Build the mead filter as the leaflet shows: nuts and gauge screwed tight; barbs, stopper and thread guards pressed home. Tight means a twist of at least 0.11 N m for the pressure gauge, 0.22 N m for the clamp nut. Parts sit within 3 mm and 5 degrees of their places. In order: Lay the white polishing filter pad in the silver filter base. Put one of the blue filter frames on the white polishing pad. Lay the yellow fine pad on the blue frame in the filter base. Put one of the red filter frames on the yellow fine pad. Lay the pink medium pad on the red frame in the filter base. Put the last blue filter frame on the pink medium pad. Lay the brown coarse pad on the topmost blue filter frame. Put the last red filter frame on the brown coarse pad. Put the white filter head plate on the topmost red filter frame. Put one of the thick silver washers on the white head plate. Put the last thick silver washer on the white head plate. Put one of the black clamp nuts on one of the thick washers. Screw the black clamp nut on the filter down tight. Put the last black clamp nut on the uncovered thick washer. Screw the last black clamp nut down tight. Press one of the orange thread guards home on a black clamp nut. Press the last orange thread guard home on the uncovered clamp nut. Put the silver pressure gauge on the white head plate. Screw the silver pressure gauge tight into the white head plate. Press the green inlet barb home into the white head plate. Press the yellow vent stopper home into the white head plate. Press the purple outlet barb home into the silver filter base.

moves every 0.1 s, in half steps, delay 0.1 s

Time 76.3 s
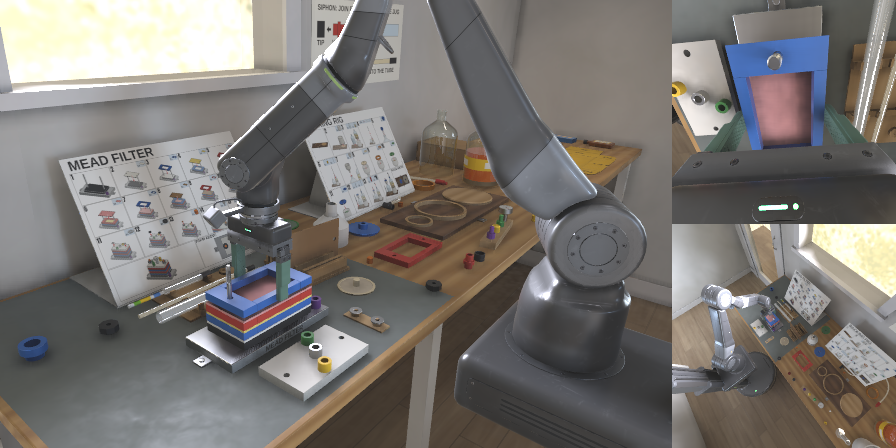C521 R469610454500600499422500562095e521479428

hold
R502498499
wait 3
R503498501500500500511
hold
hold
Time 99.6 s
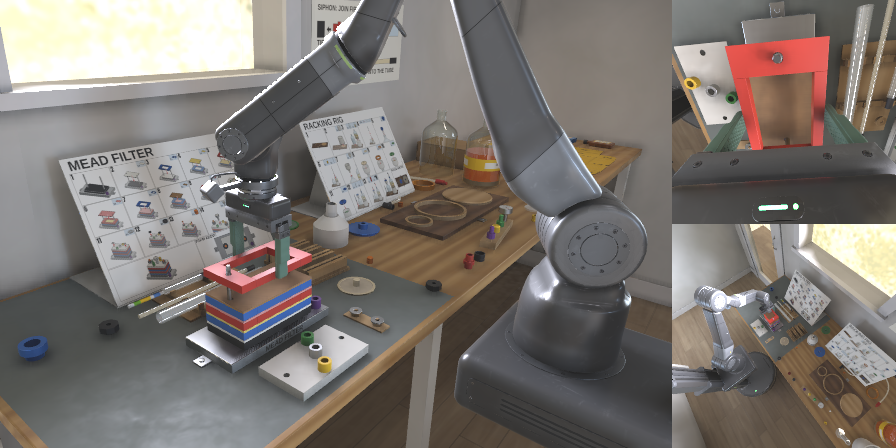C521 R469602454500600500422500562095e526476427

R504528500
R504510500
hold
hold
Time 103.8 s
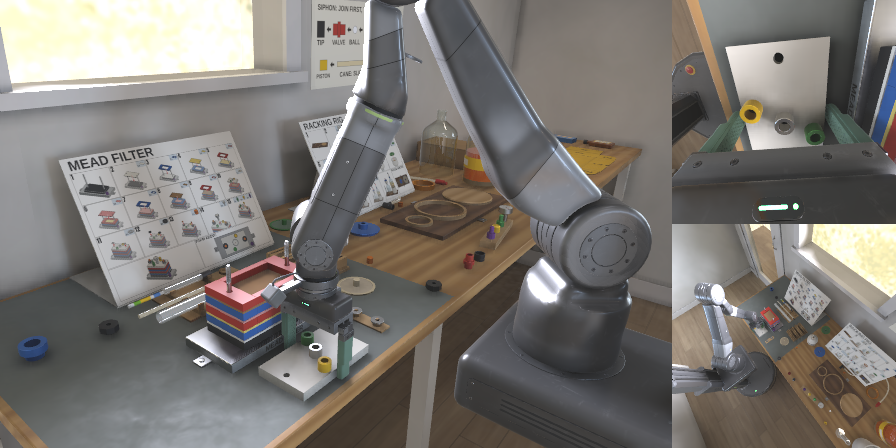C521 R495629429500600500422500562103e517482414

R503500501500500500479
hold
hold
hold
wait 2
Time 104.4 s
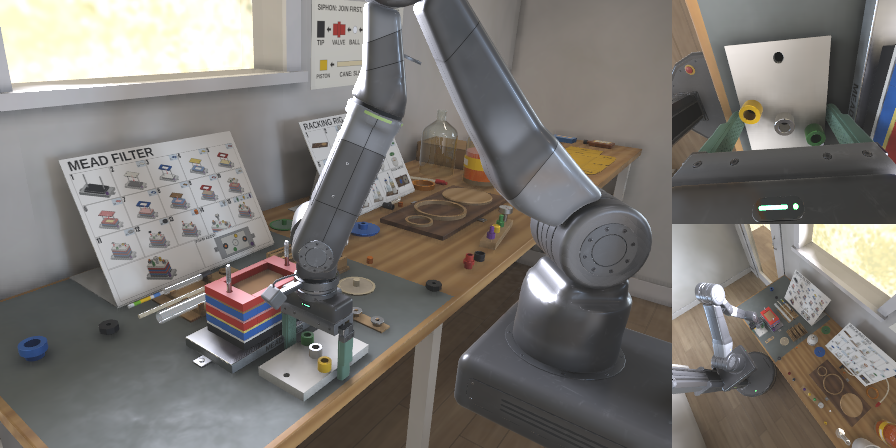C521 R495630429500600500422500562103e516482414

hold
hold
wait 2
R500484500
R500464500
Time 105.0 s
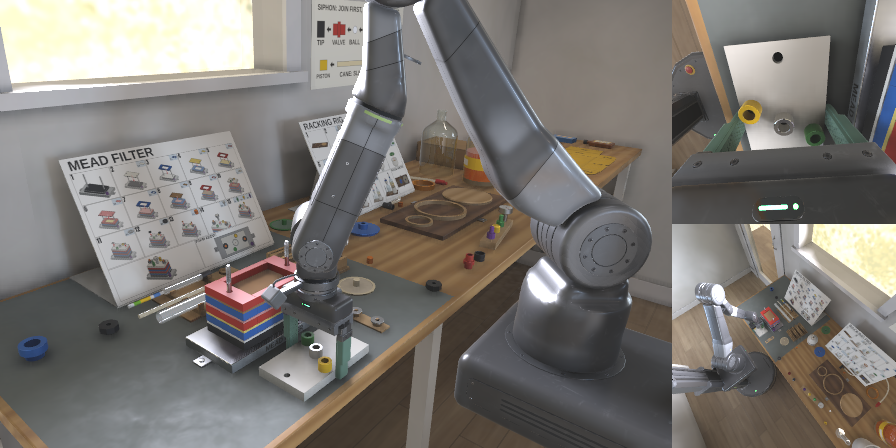C521 R495628429501600500422500562095e517482414

R503432501
R503406501
R503394501501496502500
R499396503500486500500
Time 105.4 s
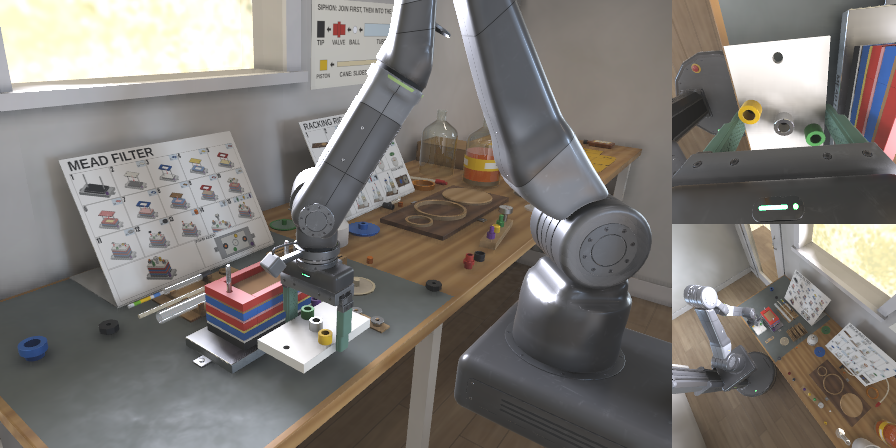C521 R495611429500600500421500561095e534470414

R495410507500456500500
R488428512500424500500
R484446516500402500500
R481458518500394500500
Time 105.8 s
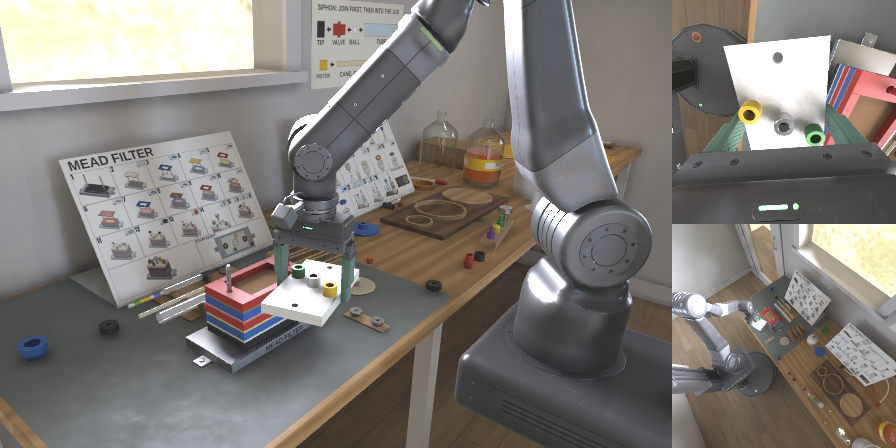C521 R492595432500600500400500507095e547464415

R479464519500392500500
R478468522500392500500
R476474526500392500500
R474478527500392500500
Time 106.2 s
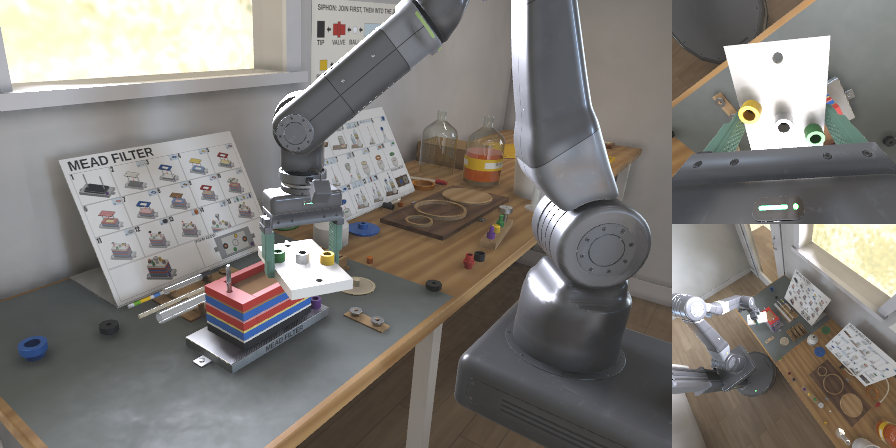C521 R488589436500600500419500441095e548463417

R472480528500392500500
R472482528500392500500
R471486529501392502500
R472488531501392502500
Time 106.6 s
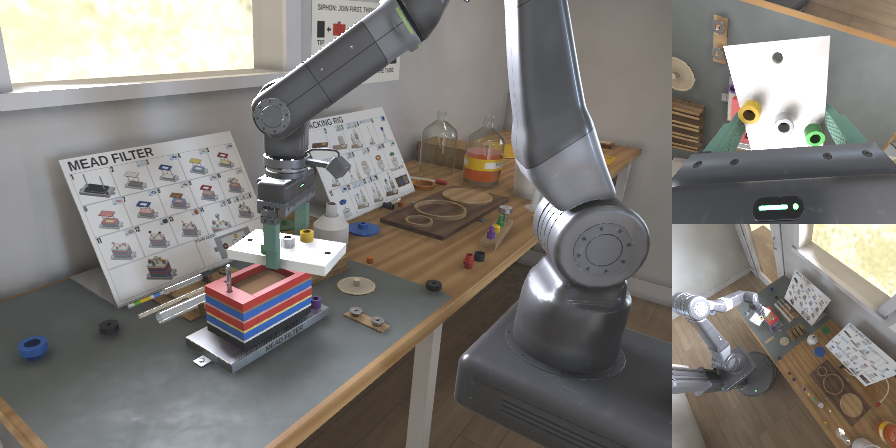C521 R481586442500600500485500401095e545464420

R470492532500392500500
R468496533500394500500
R465504535500400500500
R463510536501414502500
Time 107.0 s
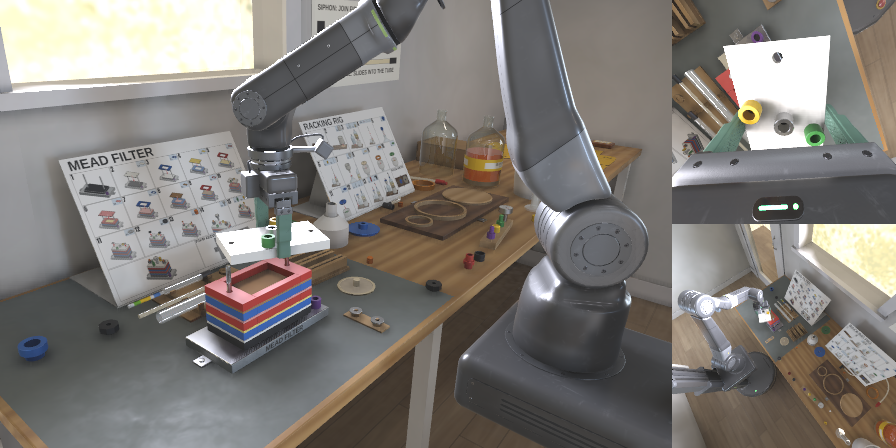C521 R474586449500600500559500419095e539467423

R471516529501444502500
R483518519500472500500
R495512507
hold
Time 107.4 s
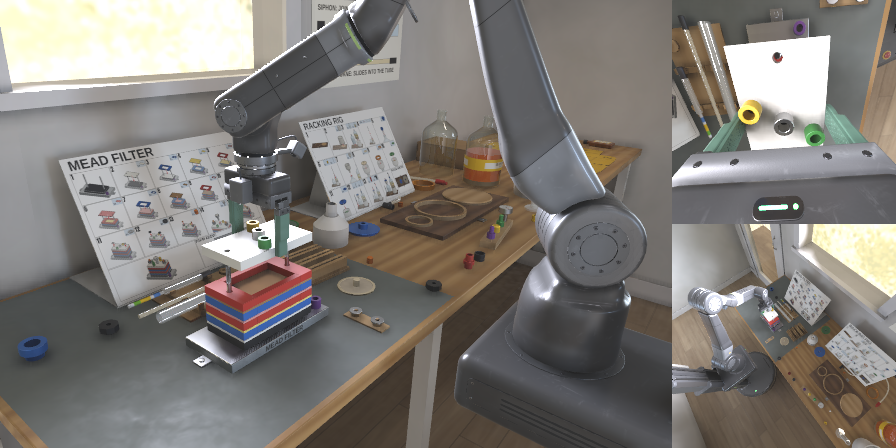C521 R469590454501600500578499438095e534471425

hold
hold
R503498501
R503502501
R503506501
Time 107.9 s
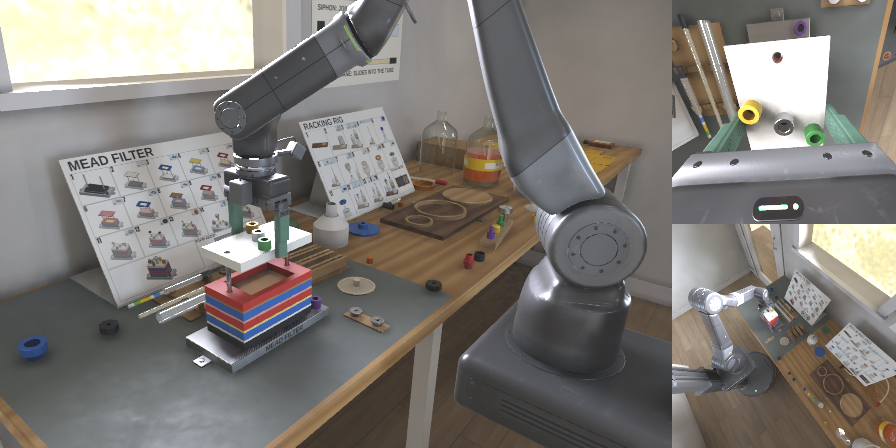C521 R469590454500600500578499438095e533471425

R502508499
R502508499
R502506499
R504502500
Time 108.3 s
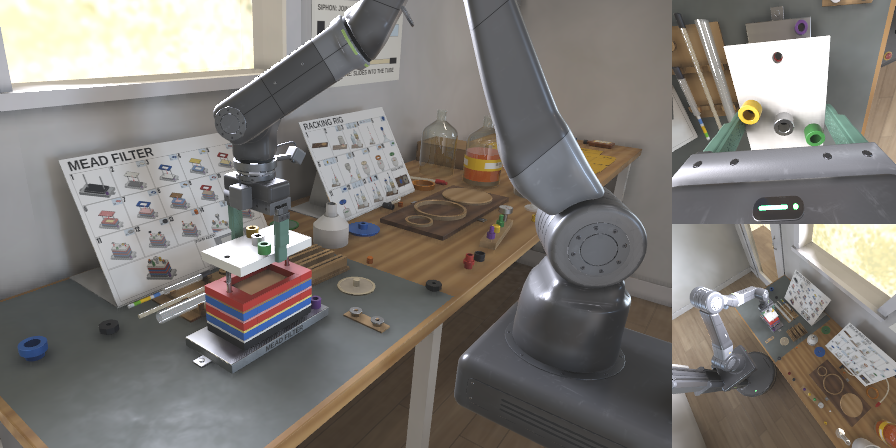C521 R469592454500600500578500438095e532472426

hold
hold
hold
R502510499
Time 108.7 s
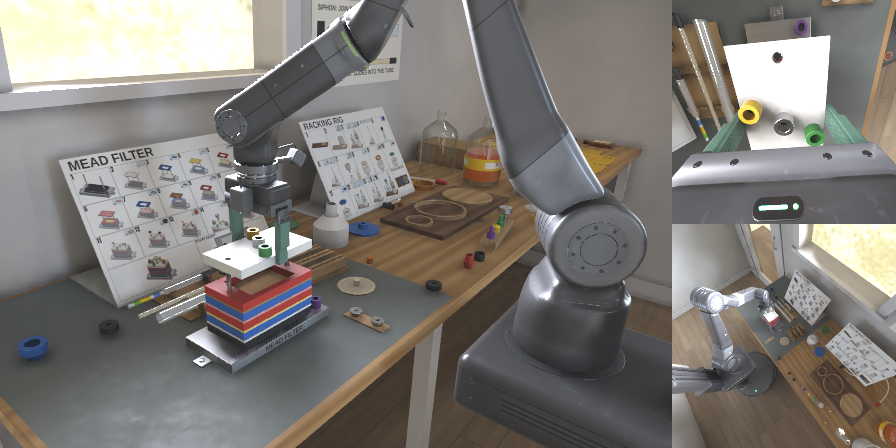C521 R469592454500600500578500438095e532472426

R503522501
R503536501
R503542501
R502534499
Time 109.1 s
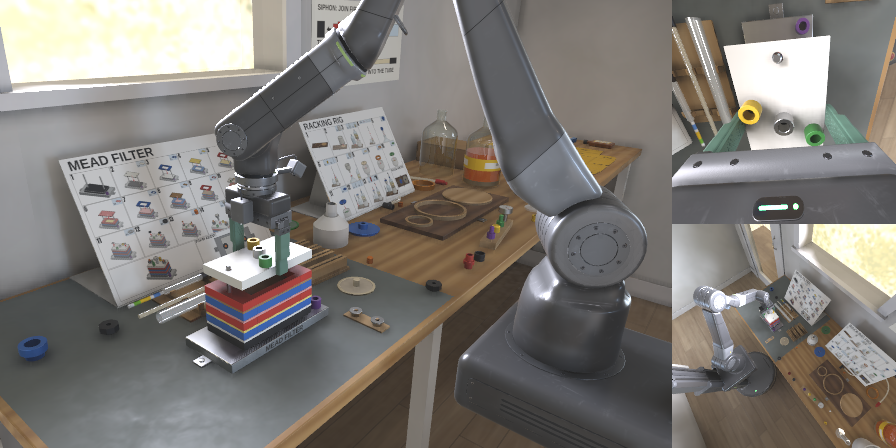C521 R469600454501600500578499438095e527475427

R502520499
R502506499
hold
hold
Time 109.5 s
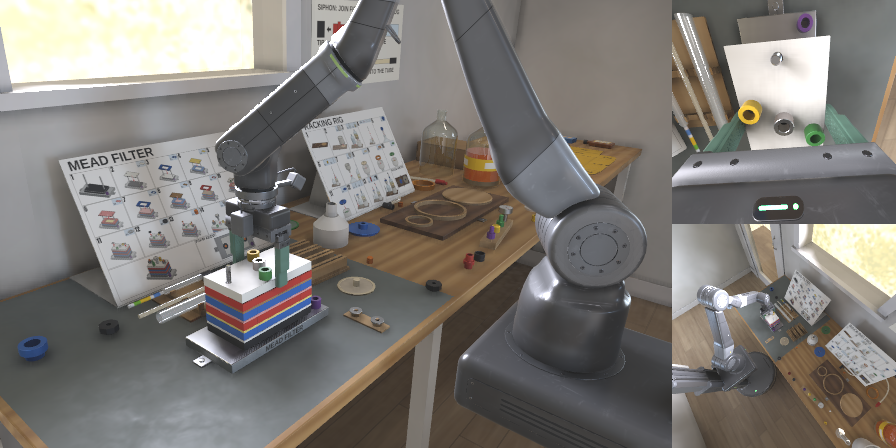C521 R469603453500600500578500438095e526476427

R503498501501500502511
hold
hold
hold
hold
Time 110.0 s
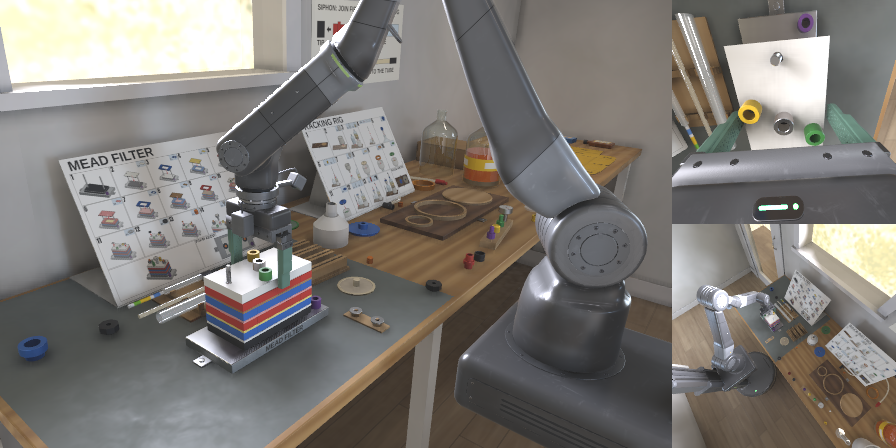C521 R469603454500600500578500438106e526476427

hold
R503486501
R503470501
R502442499
R506422499
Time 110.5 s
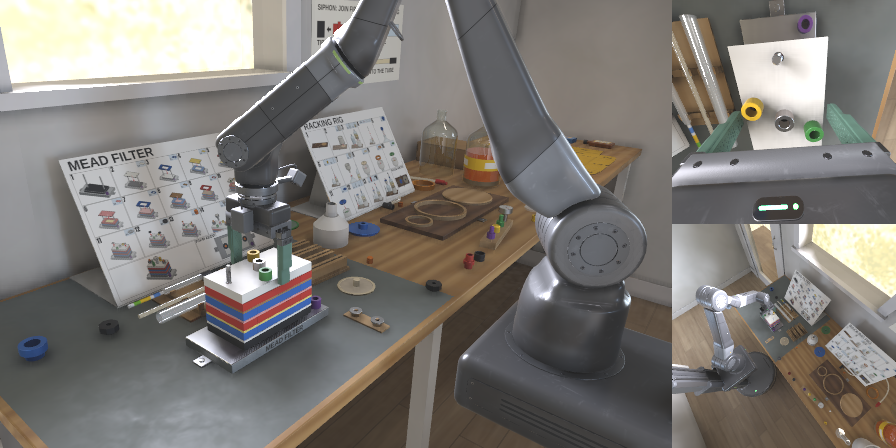C521 R469599454500600500578500438106e530473426

R524420505
R546432515500504500460
R577456524500508500460
R604484532499512498460
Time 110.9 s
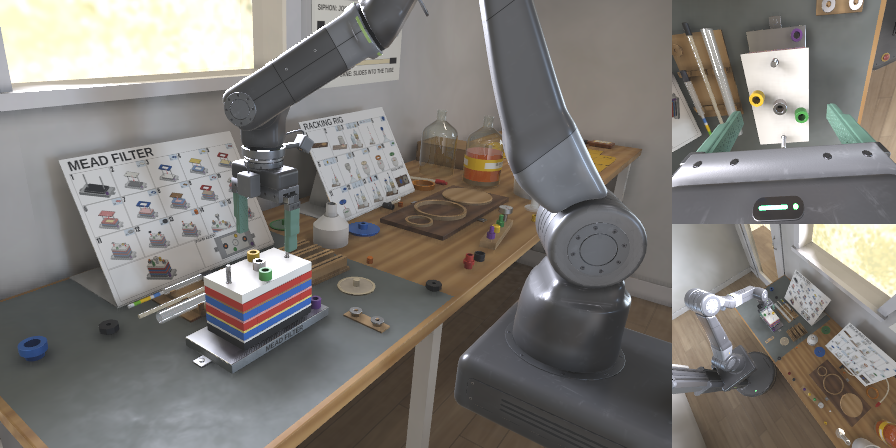C521 R475584455499600500577501436106e543466425

R613514534499516498500
R610538533500516500500
R599562530500516500460
R588580527500516500471
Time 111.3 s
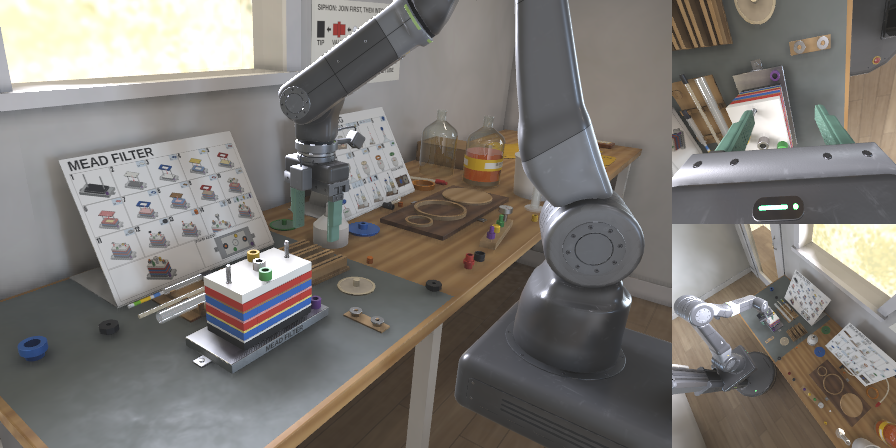C521 R498588462499600500570500428066e552463428

R568598521502516499500
R550606515502514499500
R530602508502510499500
R516590504
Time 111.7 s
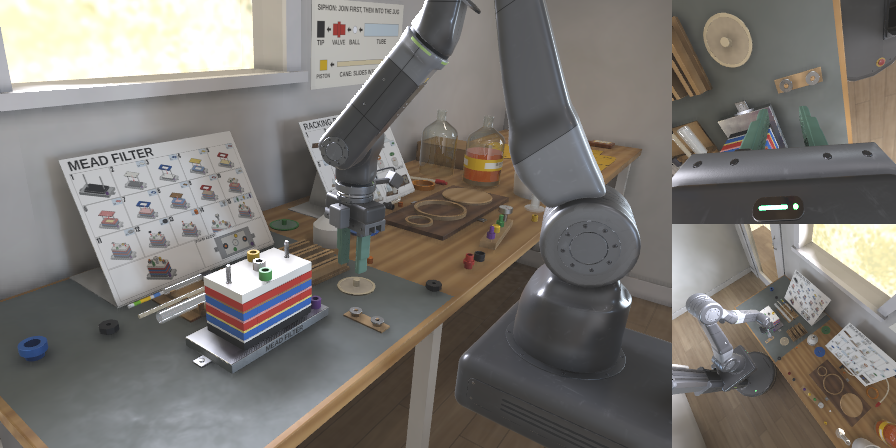C521 R512609466500600500561500421038e539470437

R507566500
R502540499500500500500
R502518499
hold
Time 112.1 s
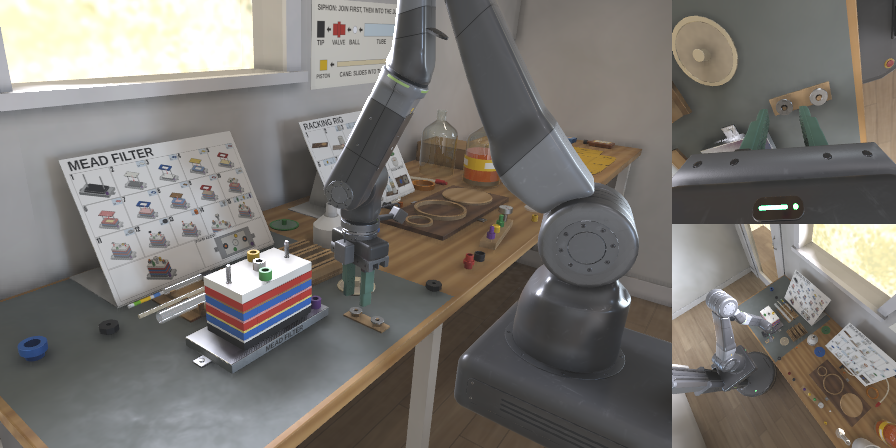C521 R513622467500600500560500420038e530476441

hold
hold
R502512499
R502524499
R502526499
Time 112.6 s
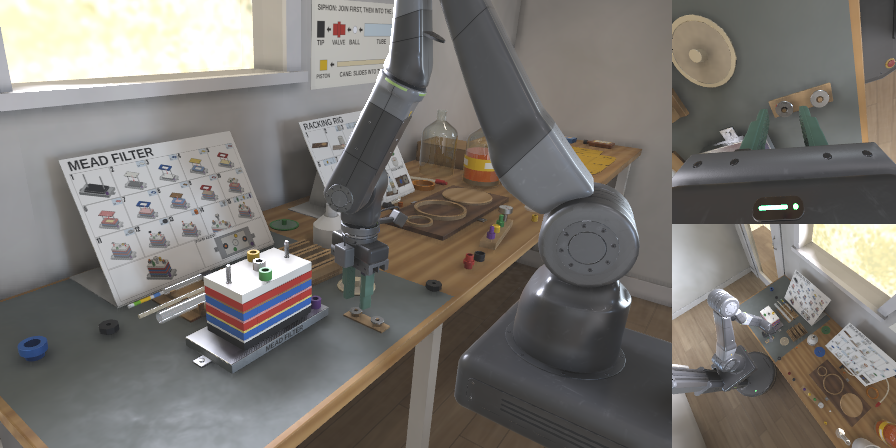C521 R513624467500600500560500420038e527478442

R502518499
R502508499
hold
hold
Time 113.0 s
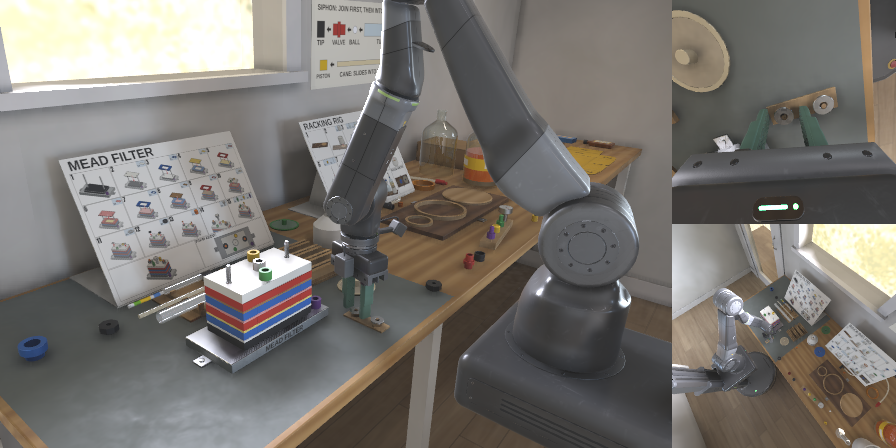C521 R513627467500600500560500420038e525480443

R502500499500500500473
hold
hold
hold
hold
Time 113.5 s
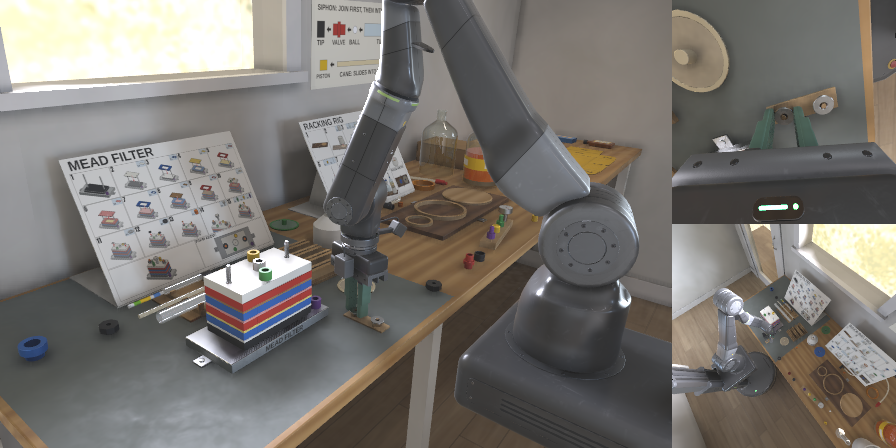C521 R513628467500600500560500420023e525480443

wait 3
R502486499
R500470500
R496444500
R488422500500498500500
R471404498500496500500
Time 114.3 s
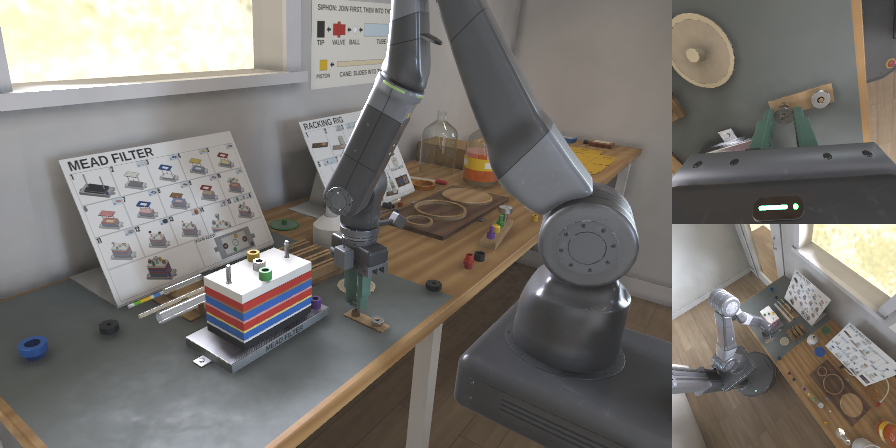C521 R512619467500600500560500420023e534473439

R453396500500494500500
R439398499500494500500
R428406500500494500500
R418420502
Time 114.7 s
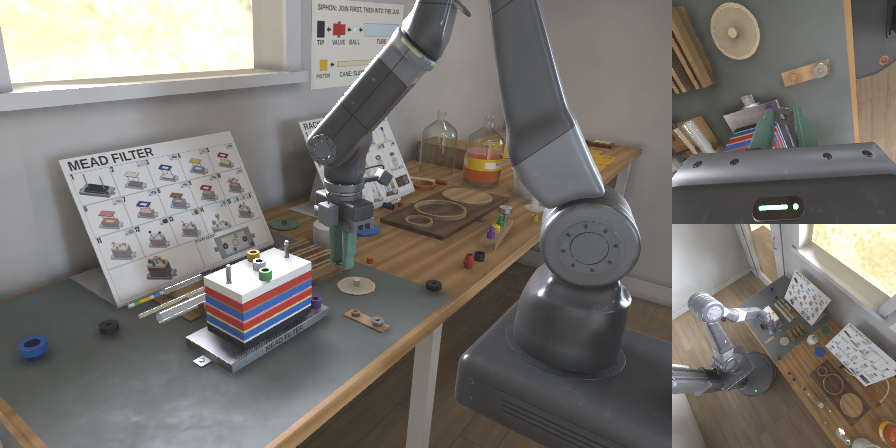C521 R501598467500600500564500423023e546465431

R412436500500496500500
R419466501498496501500
R436494501
R462516502
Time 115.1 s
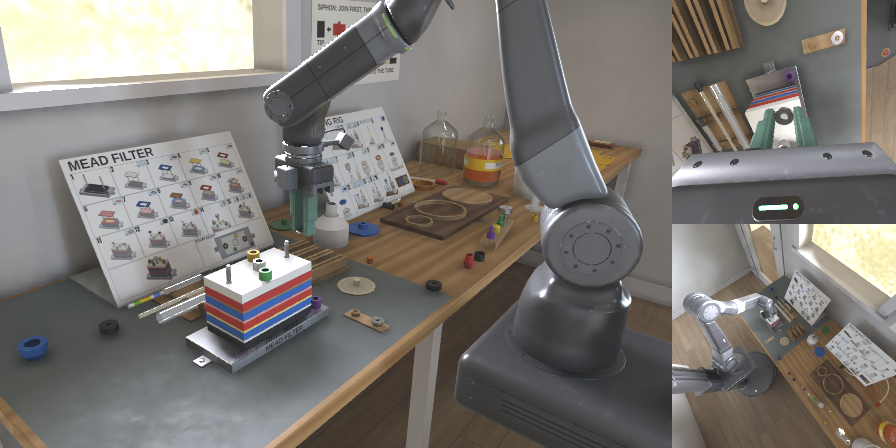C521 R484587467500600500566500425023e541467431

R486522499
R499516498
hold
hold
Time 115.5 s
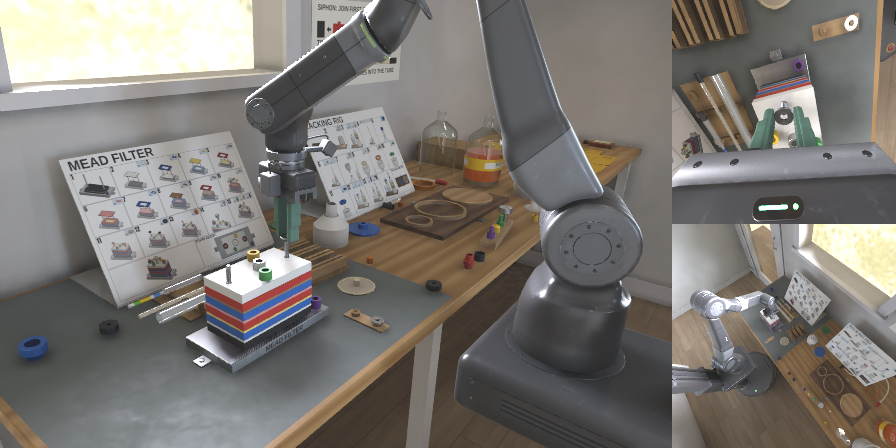C521 R480591467500600500566500425023e538469431

hold
R502500499
R500504500500498500500
R500506500
R502508499
